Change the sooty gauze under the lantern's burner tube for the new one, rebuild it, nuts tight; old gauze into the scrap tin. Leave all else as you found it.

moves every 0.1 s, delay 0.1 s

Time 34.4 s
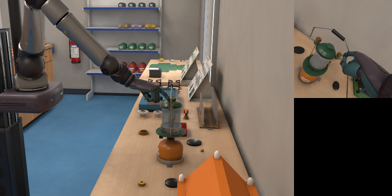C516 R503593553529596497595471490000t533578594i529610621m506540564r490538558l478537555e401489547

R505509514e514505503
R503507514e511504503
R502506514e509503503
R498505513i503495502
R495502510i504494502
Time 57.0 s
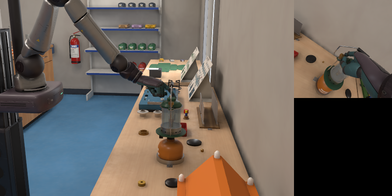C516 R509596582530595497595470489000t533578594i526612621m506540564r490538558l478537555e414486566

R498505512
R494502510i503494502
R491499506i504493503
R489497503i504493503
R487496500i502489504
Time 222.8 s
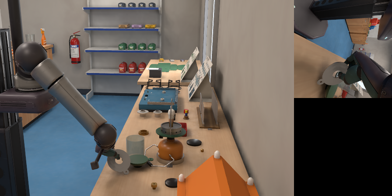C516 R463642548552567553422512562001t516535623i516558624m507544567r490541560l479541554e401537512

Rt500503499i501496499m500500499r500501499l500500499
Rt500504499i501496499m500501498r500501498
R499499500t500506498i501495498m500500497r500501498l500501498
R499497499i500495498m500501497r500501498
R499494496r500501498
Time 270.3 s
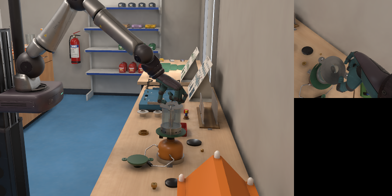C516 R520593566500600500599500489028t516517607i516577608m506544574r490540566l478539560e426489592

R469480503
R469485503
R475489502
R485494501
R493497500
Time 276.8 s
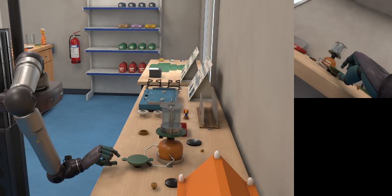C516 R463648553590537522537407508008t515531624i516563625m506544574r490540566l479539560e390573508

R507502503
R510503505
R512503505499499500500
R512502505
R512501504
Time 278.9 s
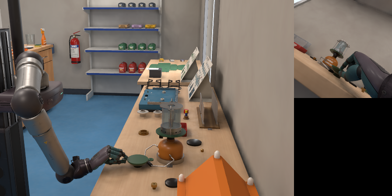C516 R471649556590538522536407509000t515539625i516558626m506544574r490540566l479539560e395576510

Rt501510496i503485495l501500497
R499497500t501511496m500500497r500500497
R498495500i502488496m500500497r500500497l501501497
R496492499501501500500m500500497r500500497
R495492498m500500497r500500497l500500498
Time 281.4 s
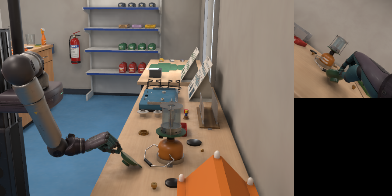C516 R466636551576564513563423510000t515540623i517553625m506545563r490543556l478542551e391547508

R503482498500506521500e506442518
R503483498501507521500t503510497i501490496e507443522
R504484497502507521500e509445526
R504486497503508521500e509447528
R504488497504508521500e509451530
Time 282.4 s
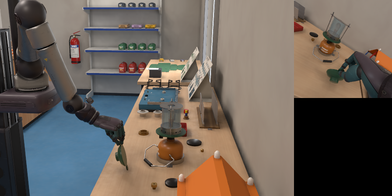C516 R468627548527596510596475487000t515540624i516553625m506545563r490543556l478542551e398504528

R505497493510508518500
R507499489513506516500
R508501484516504514500
R509503480518503513500
R509505477519503511500
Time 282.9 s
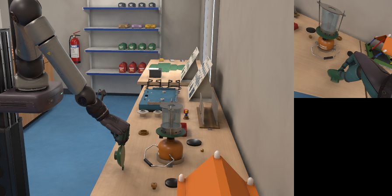C516 R471626544504596526597502476000t515540624i517553625m506545563r490543556l478542551e394502529

R509506477519503511500
R509508478520503510500
R508510480520503510500
R507511481520504510500
R506513483519505511500
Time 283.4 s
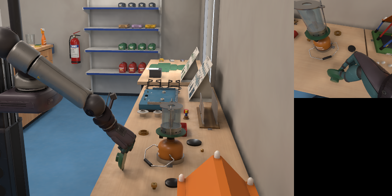C516 R474629535492585553594525475000t515540624i517553625m506545563r490543556l478542551e380526511

R505513483519506511500
R504514484519507511500
R503515484518507510500
R502516484518508510500
R500517485517508510500
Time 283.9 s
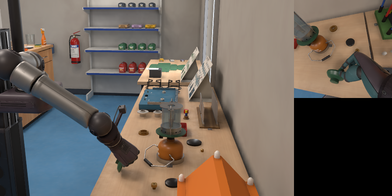C516 R476634528486564575586546477000t515540624i517553625m506545563r490543556l478542551e383543507

R499517487517509511500
R498514490514508509500
R498511492511506507500
R499506496506504504500
hold
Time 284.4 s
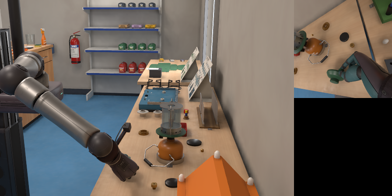C516 R476640524488544589576562480000t515540624i517553625m506545563r490543556l478542551e388555506

hold
hold
Rt501506498i501496498
Rt500499500i500499500
Rt500498500i500502500
Rt500496500i499504500
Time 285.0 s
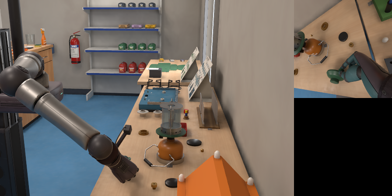C516 R476640523488543589575563479000t515539624i516554625m506545563r490543556l478542551e388556506

Rt501490500i499511500m500500502r500499502l500499502
Rt500478500i499524500m500501504r500496503l500499504
Rt500474500i499527500m500499507r500499505l500499503
Rm500499504r500499503l501498503
Ri500510499m500499506r500501505l501498503
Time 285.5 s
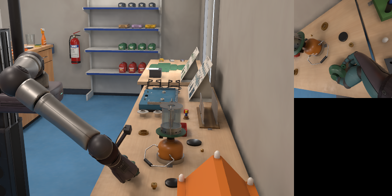C516 R476640523488543589575563479034t515514624i515581625m506544569r490541560l478540555e388556506

Rt500497500i501505500m500499505l501499503
Rr500501503
Rr500500502l500500502
Ri500498500
Rr500499501
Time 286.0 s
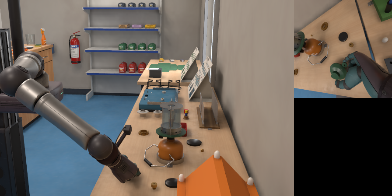C516 R476640523488543589575563479043t515508624i516589625m506543574r490541565l478539559e388556506

Ri499497500r500499501
Ri499497500
hold
hold
Ri501498500
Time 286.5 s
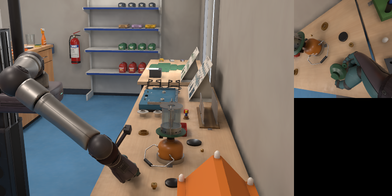C516 R476640523488543589575563479041t515508624i514586625m506543574r490540566l478538559e388556506

R500499500
R502500498i501499501
R505501495i500499501
R507501493
R507500490i500500499
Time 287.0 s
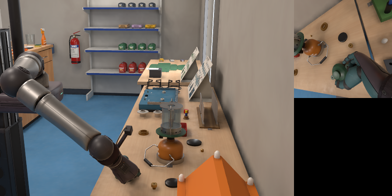C516 R477641522488543589575563479040t515509624i515584626m506543574r490540566l478538559e389557507

R506495488
R505489484i500501500
R504482481
R504479479e505498501
R503478480
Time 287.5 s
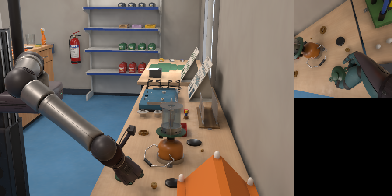C516 R480637515488543589575563479041t515509624i515585626m506543574r490540566l478538559e393558507

R502481483
R500487489
hold
hold
hold
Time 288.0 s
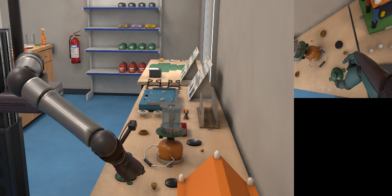C516 R481631510488543589575563479040t515509624i515585626m506543574r490540566l478538559e394556508

Rt500502500
R497501506495502498500t500505500i500496500
R494502512489505495500t500505500
R488503519481508492500i500496500
R485504525476511489500
R482506530472513488500i500498500
R482507534470514486500t500503500i500496499l501501500
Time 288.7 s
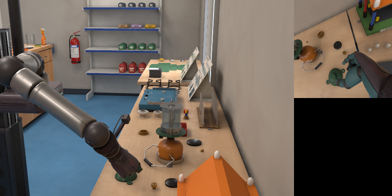C516 R479634514499559580577552463033t515514624i515580626m506543574r490540566l478538559e383546506

R482507535470514486500t500501500i500498499
R483507536471513486500i500501500
R485505531474512487500t500499500
R487503524478510489500
R490501514484507493500
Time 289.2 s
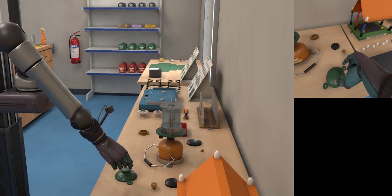C516 R473638527526585547573514434031t515515624i515579625m506543574r490540566l479539559e387520515

hold
hold
hold
hold
R502505503
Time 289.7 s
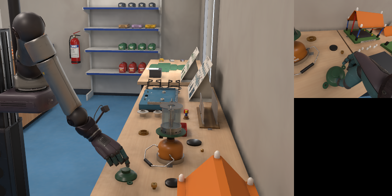C516 R471639530533588533569500428032t515515624i515580625m506543574r490540566l479539559e398514521

R504511505500500499500
R505516507
R505517506
R504516506499501500500
R504513505
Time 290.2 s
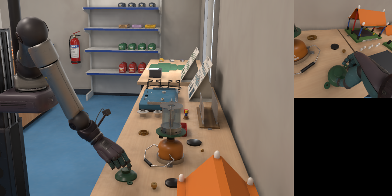C516 R472643532534588533570500428032t515515624i515580625m506543574r490540566l479539559e401519520

R504511505
R503510505
R502507503
hold
hold
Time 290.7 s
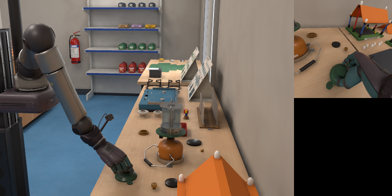C516 R474649534534588532569500428032t515515624i515580625m506543574r490540566l479539559e406523520

hold
Rt500505500i500495500
hold
Rt500505500i500495500
R499499501t500504500i500495500
Ri500495500
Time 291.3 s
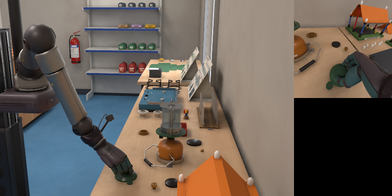C516 R474649533534588532569500428025t515519624i515575625m506543574r490540566l479539559e406524520

Rt500504500i500495500
Rt500504500i500495500
Rt500504500i500494500
Rt500501500i500494500
Rt499500500i500493500
Ri500491499
Ri501490499
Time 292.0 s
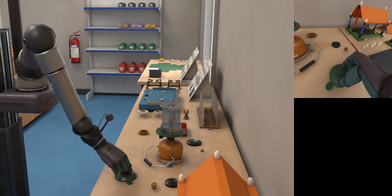C516 R474649533534588532569499428020t515520625i515568627m506543574r490540566l479539559e406523520

Ri501492499
Rt501511498i501490497m500500499r500500499
Rt501520496i502484495m500500497r500500497l500500498
Rt502526494i503478492
R499500501m500500497r500500497l500500497
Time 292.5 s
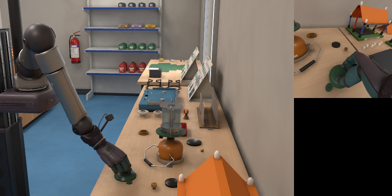C516 R474648533534588532569499428019t515520625i516564626m507543572r490540564l479539558e406523520

R499495501m500500497r500500497
R499489501t502523494m500500497r500500497l501501498
R500482501t502520495i503481493m500500497r500500497l501501498
R500478500t501514497i502487496m500500497r500500497l500501498
R499478500t501512498i502489497m500500497l500500498
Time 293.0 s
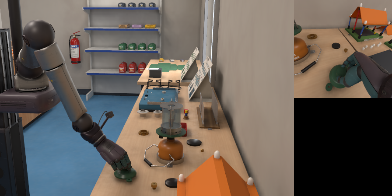C516 R474645534534588532569500428018t515521625i515564626m507544568r490540560l479540554e406521521

R499480500t501514497i502486496m500500497r500501498l500500498
R499487501t502517496i503484495m500500497l500501498
R499493501t502519496i503482495m500501498r500501498
Rt502521495i503480493r499501499l500501499
Rt502522494i503478492m500501499r499501499
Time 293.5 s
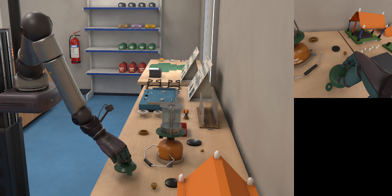C516 R474639534534588532569500428019t515521625i516565626m507544563r490541557l478542552e404514523

Rt502523494i503477492r499502499
Ri504478492
R500496502
R502491505500501500500
R505482510500503500500
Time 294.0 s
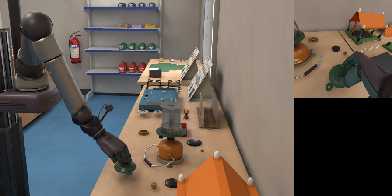C516 R474638534534588532569500428019t515521625i516565626m507545563r489543556l478542551e403514524

R508472515500504500500
R511464519500506499500
R513458522500506499500
R514455524500507500500
R514453524500507500500
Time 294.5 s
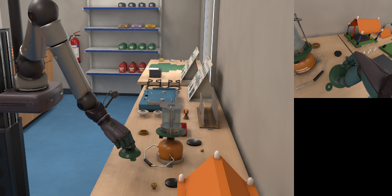C516 R479625540537588530563499423019t515521625i516565626m507545563r489543556l478542551e407503534

R514453525500507500500
R514453525500507500500
R515453525500507500500
R515453524500508500500
R515453524500508500500e487473561
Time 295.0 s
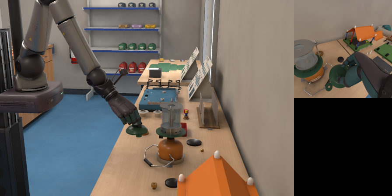C516 R486606551539588525555500416019t515521625i516565626m507545563r489543556l478542551e407485558

R515454525500508500500e485478561
R516456525500507500500e486483559
R518461524501507499500e490489553
R522465524501507499500e492493537
R527469525501508499500e497498519
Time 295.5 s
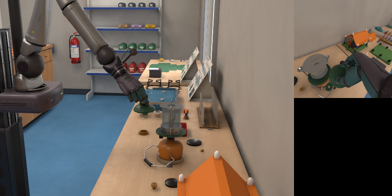C516 R493588561542588521545499411019t515521625i516565626m507545563r489543556l478542551e402476584

R531473527500509500500
R534478526501508500500
R536484523501507501500
R537491515501505500500
R537498507
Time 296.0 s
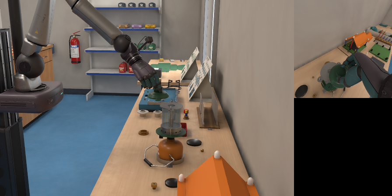C516 R508578571545588516535500406019t515521625i516565626m507545563r489543556l478542551e404477589

R532505500t503523494
R526509498
R516512497
R507512498
R501509499
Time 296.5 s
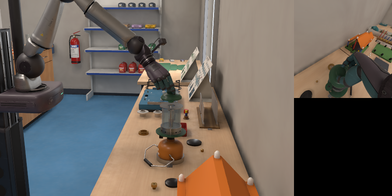C516 R520581571545588516533500406019t516521625i516565626m507545563r489543556l478542551e415482588

hold
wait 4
R499499499
R499499498
hold
R498499498500501500500
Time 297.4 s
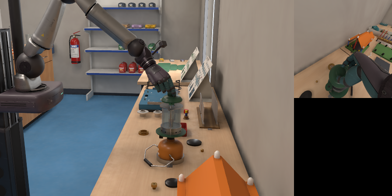C516 R520583571545588516533500406019t516521625i516565626m507545563r489543556l478542551e417483589

R498499499
hold
hold
R499501500499500501500
R499503500499500503500
